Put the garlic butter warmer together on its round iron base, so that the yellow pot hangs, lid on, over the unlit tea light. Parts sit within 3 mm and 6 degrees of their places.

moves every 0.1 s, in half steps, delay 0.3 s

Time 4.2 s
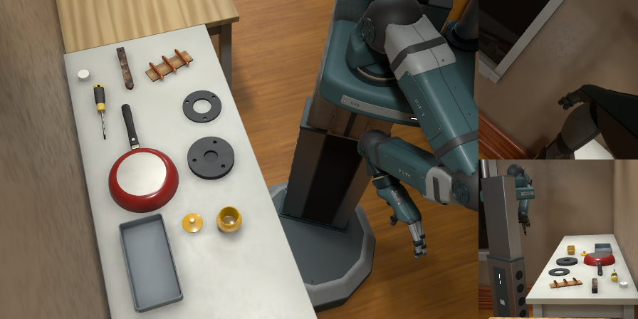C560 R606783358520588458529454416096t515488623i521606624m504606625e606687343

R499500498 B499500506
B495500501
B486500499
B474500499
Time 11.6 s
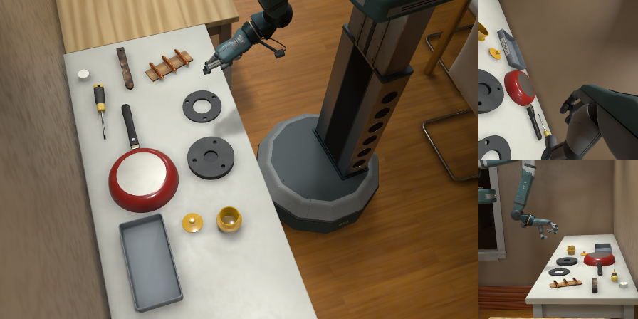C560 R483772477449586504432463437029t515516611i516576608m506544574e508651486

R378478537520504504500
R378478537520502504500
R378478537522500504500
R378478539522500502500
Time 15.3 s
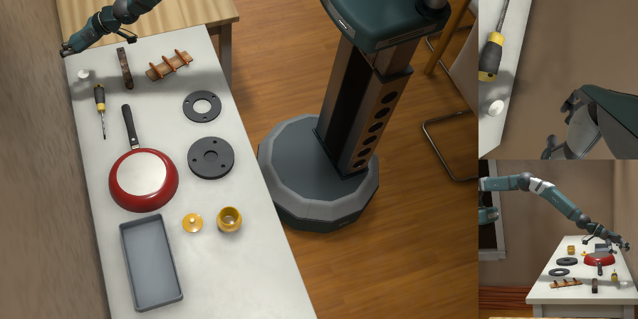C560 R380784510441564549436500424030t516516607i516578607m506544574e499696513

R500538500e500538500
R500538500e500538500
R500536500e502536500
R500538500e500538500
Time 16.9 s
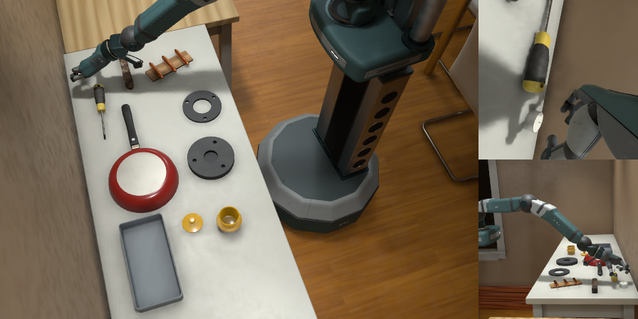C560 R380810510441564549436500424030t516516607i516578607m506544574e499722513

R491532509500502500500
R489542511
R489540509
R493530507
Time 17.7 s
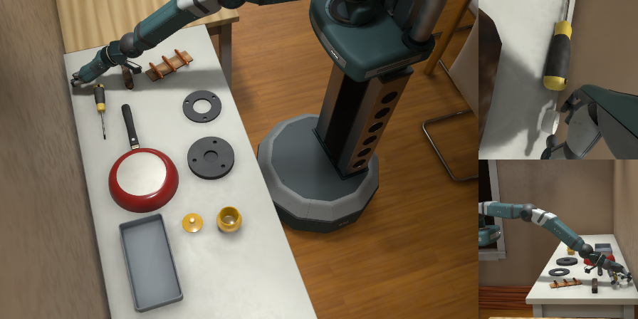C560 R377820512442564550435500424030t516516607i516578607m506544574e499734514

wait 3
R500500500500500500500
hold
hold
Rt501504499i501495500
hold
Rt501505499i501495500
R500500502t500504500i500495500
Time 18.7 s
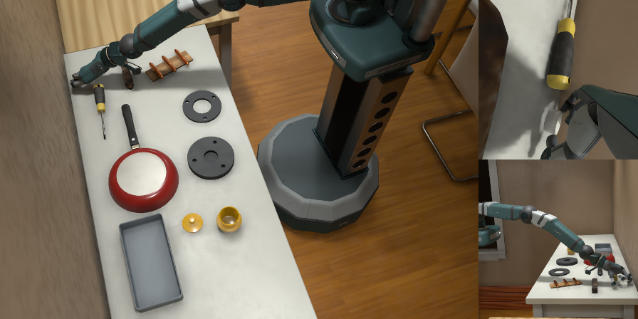C560 R377821512442564550435500424030t516516607i516578607m506544574e499736514

Ri500495500
Rt500502500i500495500
Rt500499500i500499500
Rt500501499i500498498m500500498
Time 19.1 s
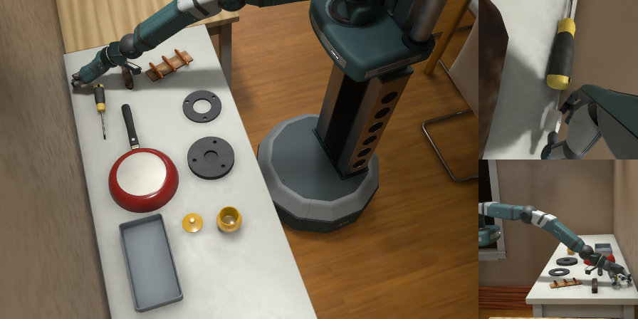C560 R377821512442564550435500424023t516520606i517572608m506544574e499736514

Rt501504499i501496498m500500497
Rm500500497
R502488498t501506499i501494499m500500497
R504466496m500500497
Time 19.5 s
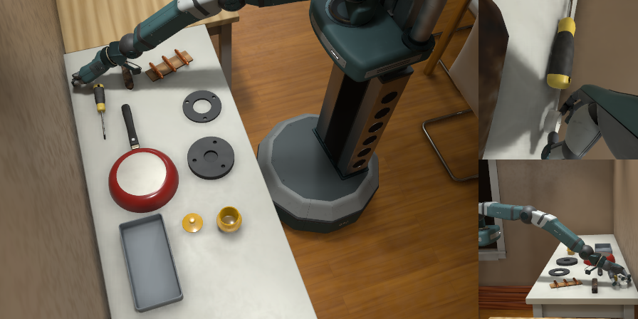C560 R377821513442564550435500424021t516521606i517570607m506544573e499736514

R515440487m500500497
R537422473500496500500i501494498m500500497
R562426456500494500500m500500497
R586446438500490500500
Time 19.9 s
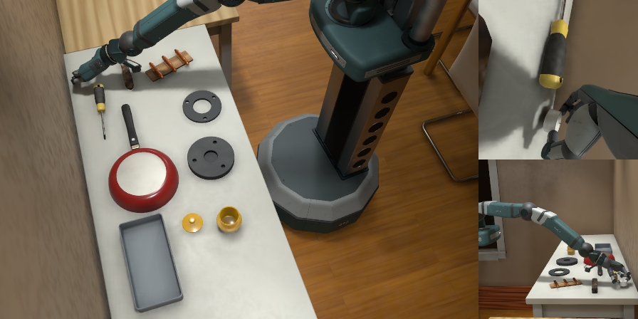C560 R378816512442564550435500424020t517522607i517570608m506544569e498732514

R599472429500488498500m500500497
R606490424500486498500
R608500424500486498500
R608502424500484498500m500501498
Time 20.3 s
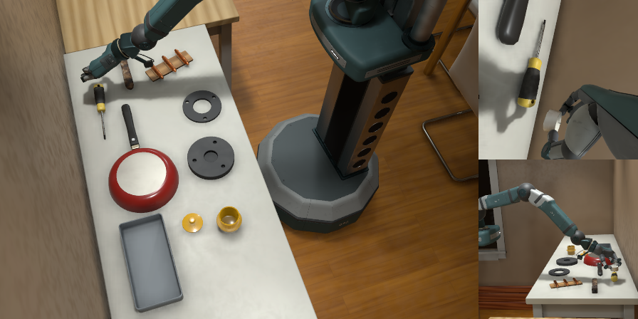C560 R392803501439564546439499420020t517522607i517570608m506544566e502708510

R606502422500484500500
R606502422500482500500
R608502420500482498500
R608500420500480498500
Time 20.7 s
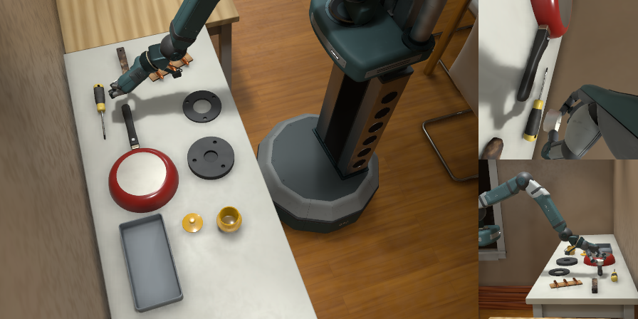C560 R414802485434564540448500414020t517522607i517570608m506544564e508693503

R608502420500480500500
R608502422500478500500
R608502422500478500500
R608502420500476498500
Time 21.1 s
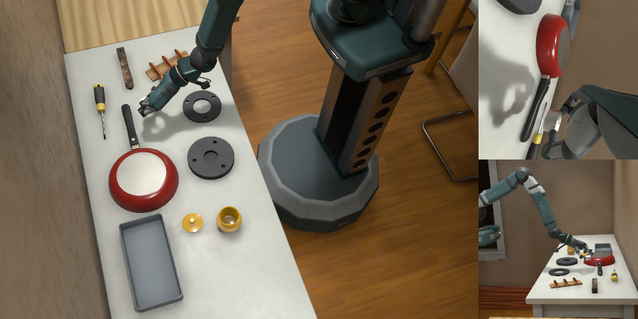C560 R437802469429564530461500408020t517522607i517570608m506545563e515685494

R608504420500476498500
R608506420500474500500
R602518423500474500500
R591534432500476500500
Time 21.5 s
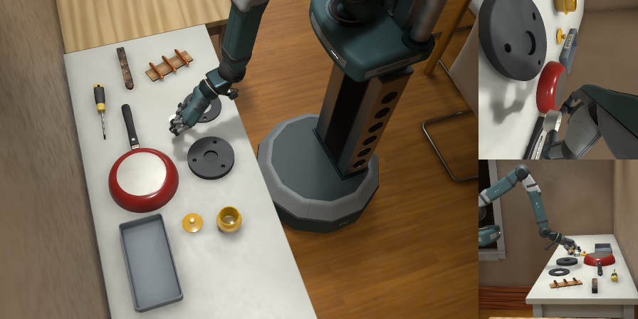C560 R459802452426564518476500403020t517522607i517570608m506545563e523681485

R569546448500482500500
R543552468500490498500
R520540484498496498500t499505498
R507520495498498500500
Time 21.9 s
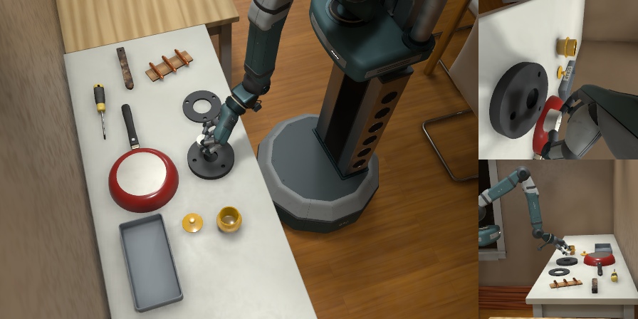C560 R479807437423564505493500400020t517522607i517570608m506545563e529682474

hold
hold
hold
hold
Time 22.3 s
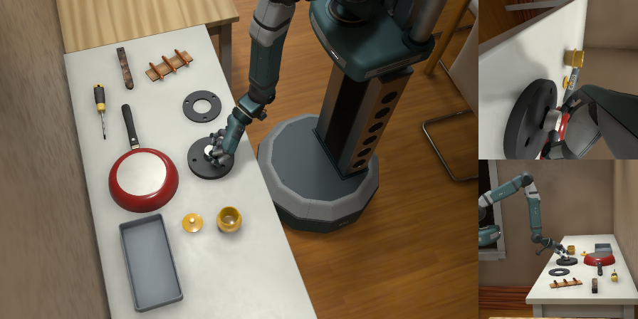C560 R482814435423564503496500400020t517523607i517570608m506545563e528689469

R500506498
R502514496502498498500
R502516498
R500514500
R500514502
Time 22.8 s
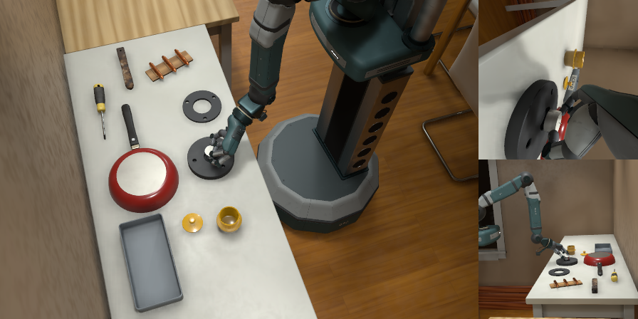C560 R482814434423564503497500400020t517523607i517570608m506545563e528689469

R502514502500500500500
R502510500
hold
hold
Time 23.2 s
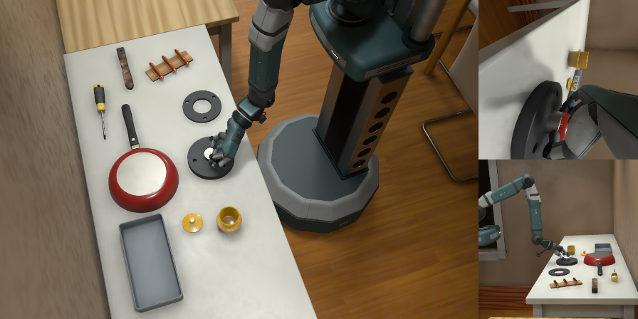C560 R482817434424565503497501400020t515523606i517570608m506545563e527692468

hold
R500494502
R500486502
R500480500
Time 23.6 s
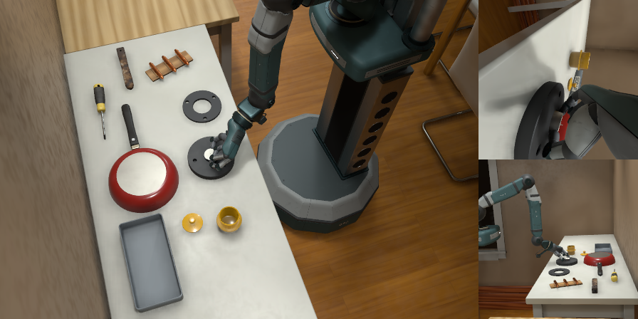C560 R483818434424564503497501400020t516523606i517570608m506545563e527693467

R500480500
R500488500
hold
hold
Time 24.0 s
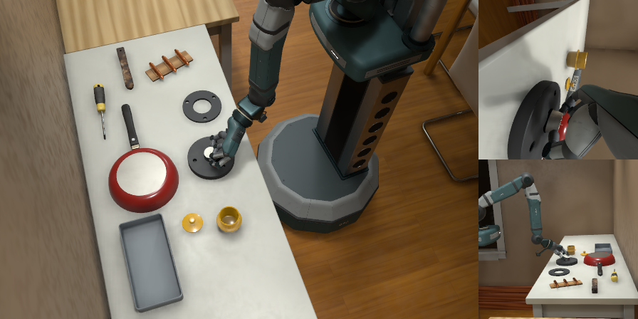C560 R482815434424564503497501400020t516523606i517570608m506545563e528691468

hold
R502500500500498504500
R504502500497498508500
R504504500497496510500
R504504500499496510500
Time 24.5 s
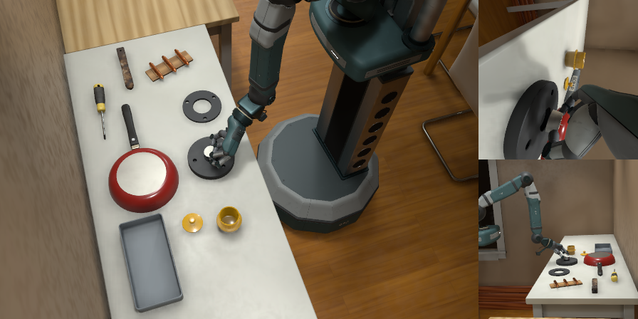C560 R482814434423564503497501400020t516523606i517570608m506545563e528689468

R504504500499496510500
R504504500497496510500
R504504500497496510500
R502504500499496510500
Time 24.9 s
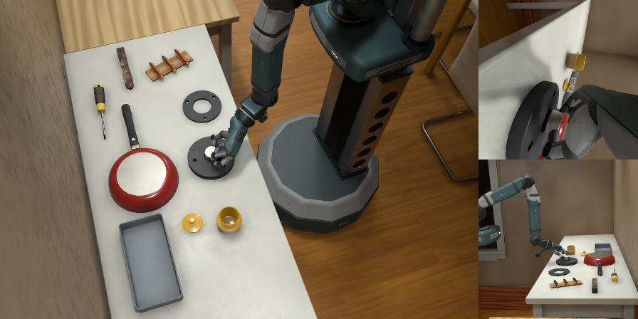C560 R483815434419559500500499400020t516523606i517570608m506545563e528692467

R502504500499498508500
R502506500499498506500
R502508500
R500512500
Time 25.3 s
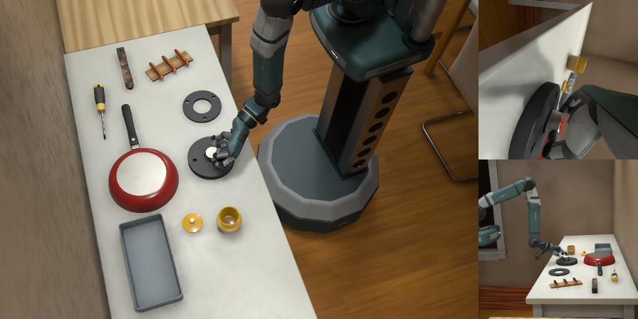C560 R484815434415553497503498400020t516523606i517570608m506545563e527696466

R500516500
R500516500500500500500
R502510500
hold
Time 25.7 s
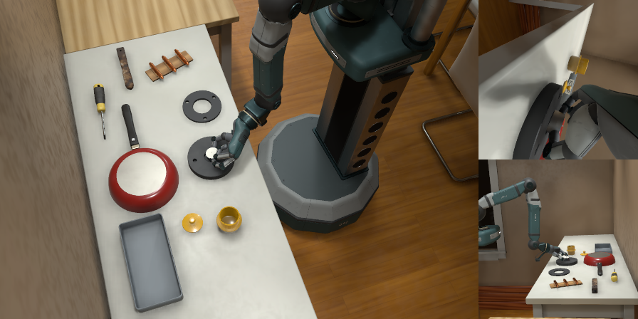C560 R484817434414551496503498400020t516523607i517570608m506545563e526698465

hold
R500498502t503505498
R498494502
R494494501
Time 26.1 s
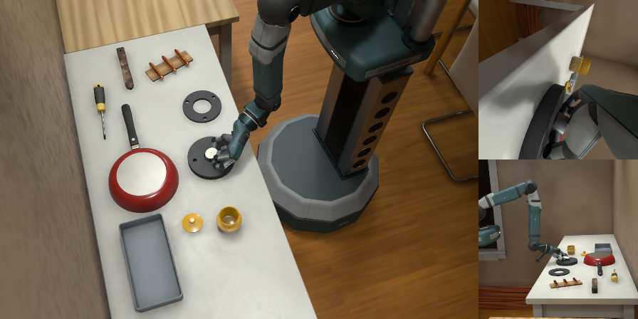C560 R484818434414551496503498400020t515523607i517570608m506545563e525700464

R492496501500502500500
R492500499
R494504499
hold
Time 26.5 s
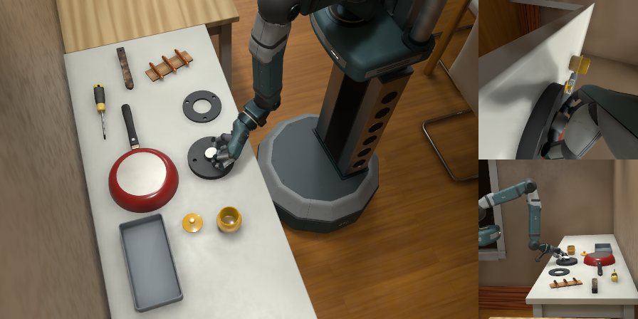C560 R483817434414551496503498400020t518522607i517570608m506545563e526699465

R498502502
hold
R500502500
hold
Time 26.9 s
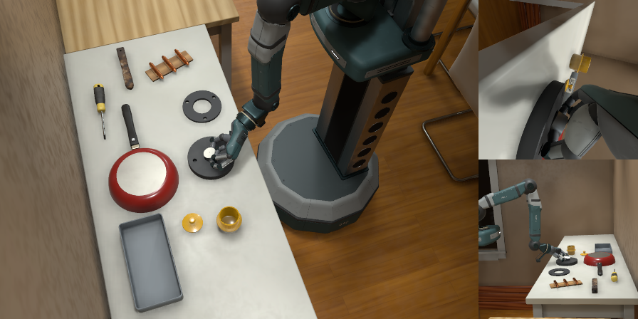C560 R482818434414551497502498400020t518523606i517570608m506545563e525699465

hold
R500502500t500502499i500496499
Rt501500500i500499500
Rt500498500i500502500
R500502498t500495501i500504500
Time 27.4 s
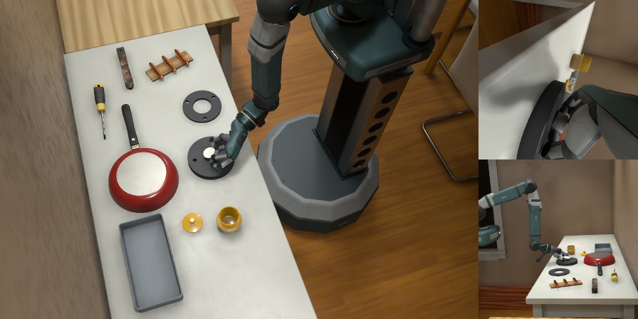C560 R482818434414551497502498400020t517523606i517570608m506545563e525700465

Rt498493501i500507499m500499503
Rt498493501i499506499m500499506
Rt498494501i499503500
Rt500495500m500500506
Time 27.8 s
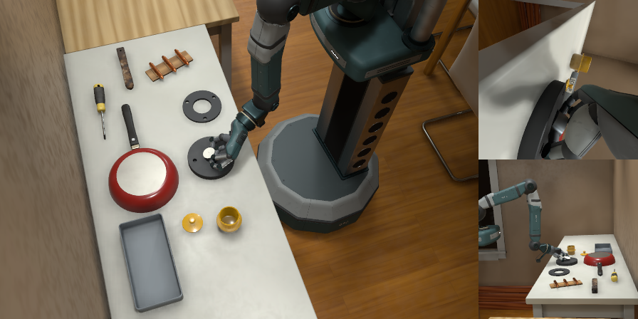C560 R482818434414551497502498400022t516521606i517572608m506545563e525700465

Rt502497500m500500506
hold
Rm500500503
Rt502500500
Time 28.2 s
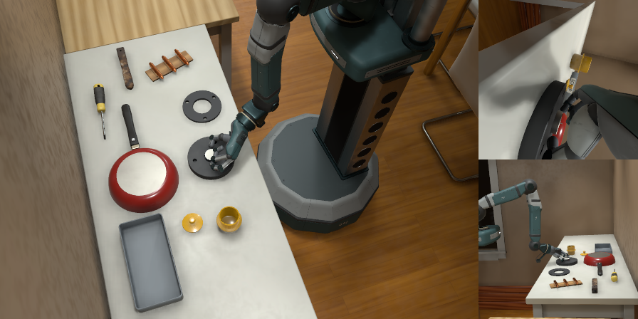C560 R482818434414551497502498400031t514514607i516578608m506544569e525700465

Rt503500499
R499490506t503513499i501488500
R497470514500504498500
R490462537499510494500i501489500
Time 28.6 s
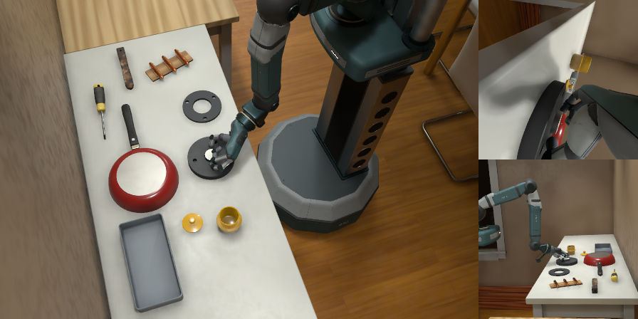C560 R482818434414551497502498400032t514514607i516577608m506544574e525700465

R483474573499518490500t500506500i500499499
R476490602499526486500t499495499i501496497
R470504620500530484500t499496499i502491496m500500497
R468508626500534484500t500498499i502490497
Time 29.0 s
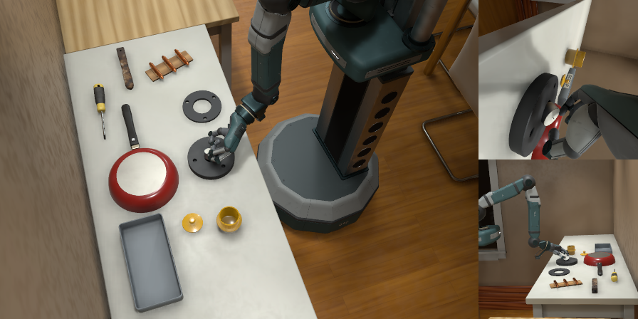C560 R481812439415553500498497400017t517526607i516572610m506544574e525694468

R466504623499534486500t500502499m500500497
R466498621497536486500t500504499i500495499m500500497
R466498623495536485500t500503501i499501502m500500503
R464498623495538485500t501504501
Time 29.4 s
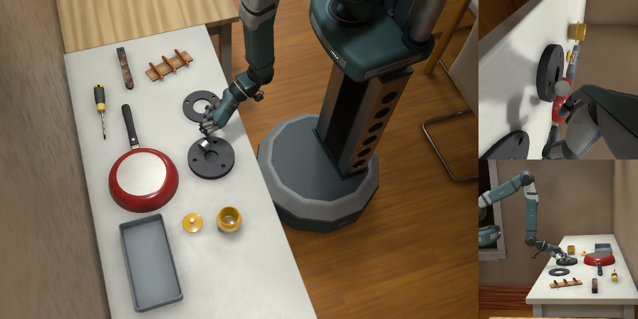C560 R475812463424563518475497403015t517524606i518564606m506544571e520689480

R466498623495538485500t501501500i500501501
R466498623495538487500t501502500i500501500
R466498625493538487500
R467498619493538489500i500501501
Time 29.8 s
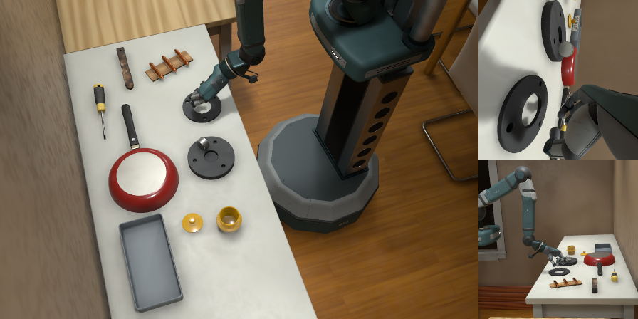C560 R469812488438571534450498413011t517528606i518564607m506543573e515685495

R469498614493534489500
R475498598495530491500
R479498576495522493500
R487498549496514496500
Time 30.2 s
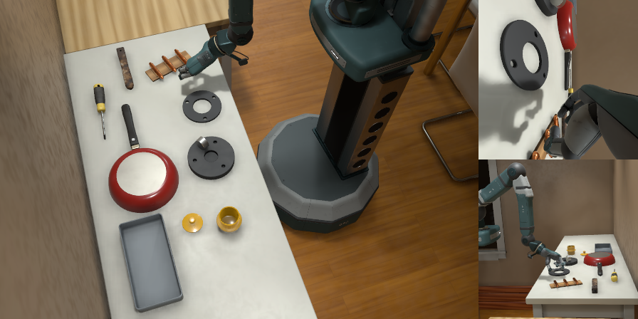C560 R463812513455578544429499430010t518529606i518565608m506544574e514681511

R496500524
R499500508
hold
R500500502500500500500
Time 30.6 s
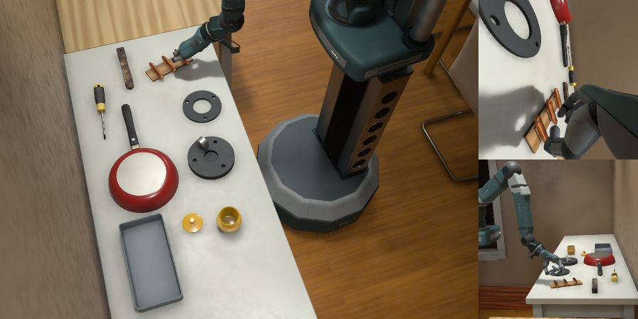C560 R460812527465581547419500441010t518529606i518565608m506544574e514680521

R503492492t499493502i499506500
R507480473496498498500
R511474445492496495500t499494501
R516478417486492495500t500498499
R522484396485490493500
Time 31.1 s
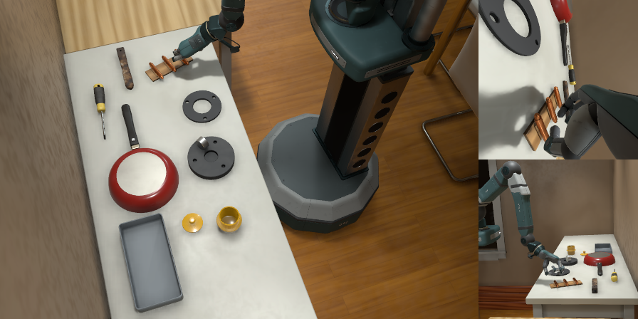C560 R460811527465581547419500441012t518528607i518566608m506544574e515679521

R523486382483490488500
R524488376483490488500
R524490376483490488500
R524490374483490486500
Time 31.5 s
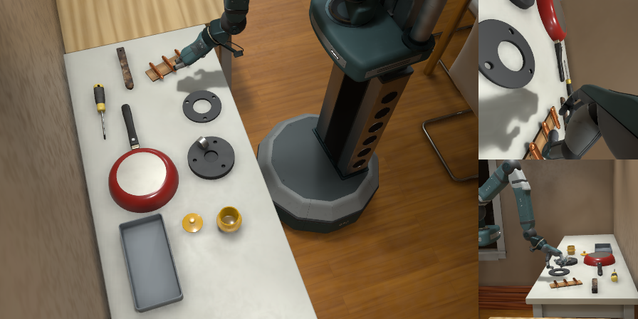C560 R463807511466586539422498437019t517523607i517571608m506544574e519674513

R526488372485490485500
R526490372485490485500
R524490372487492487500
R526492376487494485500
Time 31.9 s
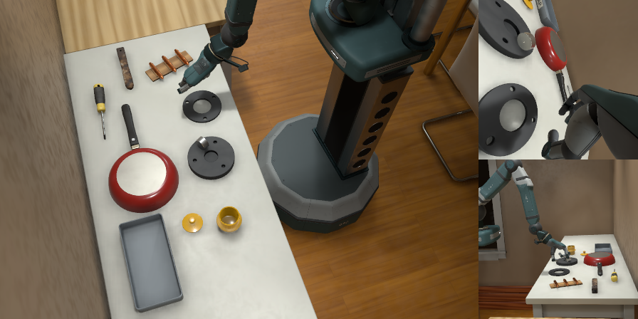C560 R468805485472593526427497432019t517523607i517571608m506544574e524671501

R525496384489494485500
R521504402493496487500
R515514427495498491500
R510516457496498496500
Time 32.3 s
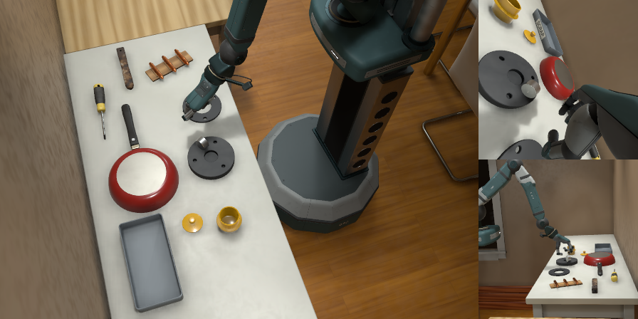C560 R473803459481597516431498428019t517523607i517571608m506544574e530670490

R506508480
R505502494498500500500
R502500498
hold
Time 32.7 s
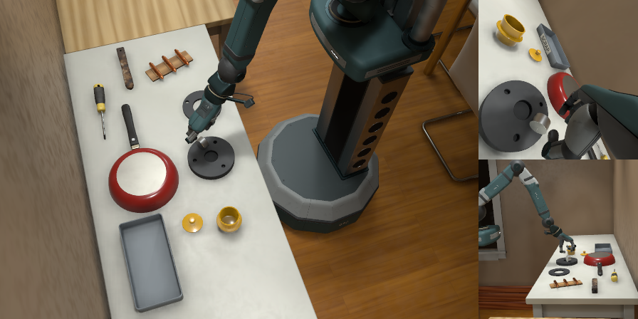C560 R476805443488599512433500426020t517523607i517571608m506544574e531673483

hold
R500512500
R500526500
R500532500
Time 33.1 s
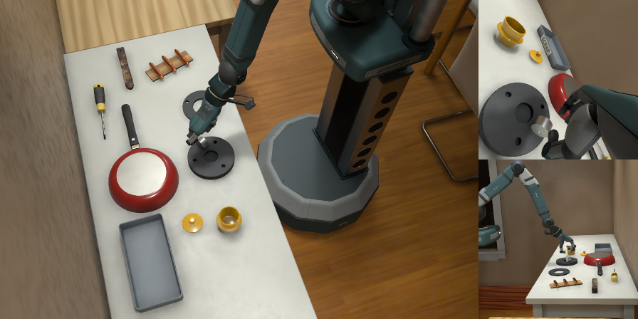C560 R477805443488599511432500426020t517523607i517571608m506544574e531673483

R500530500
R500522502
R500516502
hold
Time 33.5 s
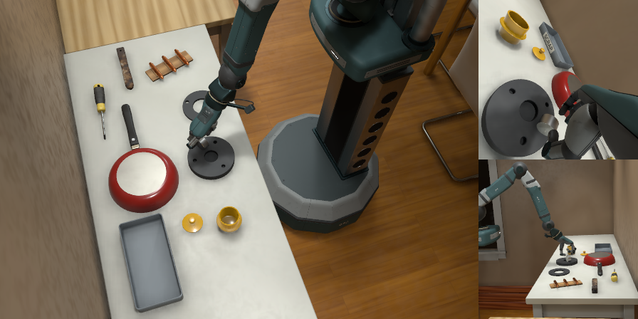C560 R477810443488599511432500426020t517523607i517571608m506544574e529676481

R500502500
hold
hold
Rt500505500i500494500
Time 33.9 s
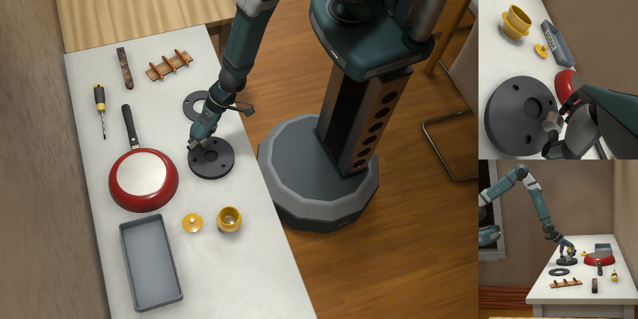C560 R477813443488599511432500426020t517523607i517571608m506544574e527679480

hold
Ri501494500
Ri501494500
Rt500501500i501494500
Rt500497500i501494500
Ri501494500
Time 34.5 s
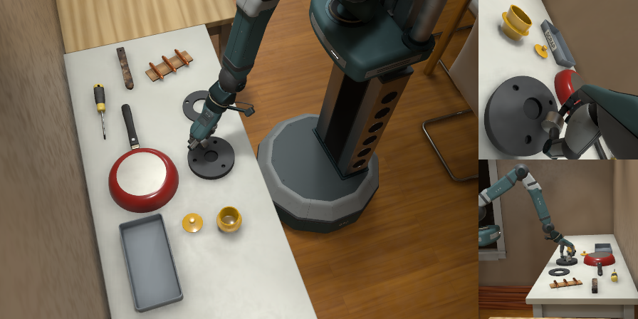C560 R477813443488599511432500426013t517527607i517566608m506544574e527679480

Rt500501499i500499499
Rt501506498i500499498m500500498
Rt501508497i500498497m500500497
R500500500502500496500i501496497
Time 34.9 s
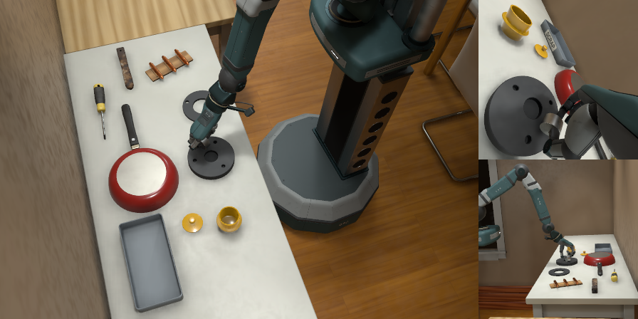C560 R477813443488599511432500426011t517526607i519559609m506544574e527679480

R498498500507500489500t500505498i501493497m500500497
R496496498512500483500m500500497
R496496498516500477500m500500497
R496498498519500474500m500500497
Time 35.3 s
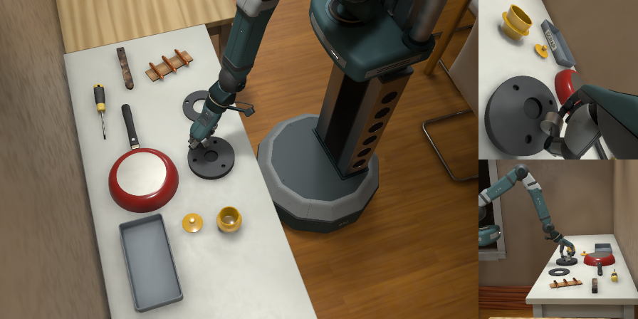C560 R477813443489599512432501426007t518530606i518561608m506544571e527679480

R494498499519502474500
R494500499517502473500m500500497
R494500497517504473500
R494500497519504474500t499503498m500500497
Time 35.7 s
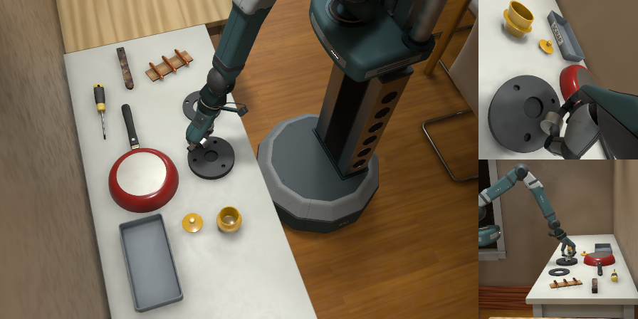C560 R477813443504597522434519427007t518531606i518561609m506544568e527679480

R496502500519504474500
R496504500519504474500
R496504500519504474500m500501499
R496504500516504475500
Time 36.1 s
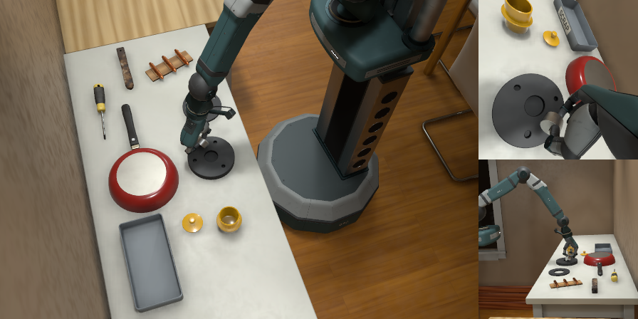C560 R476813443523591534438541433007t518531606i518561609m506544565e524684478

R496504500514504481500
R498502500509502487500
hold
hold
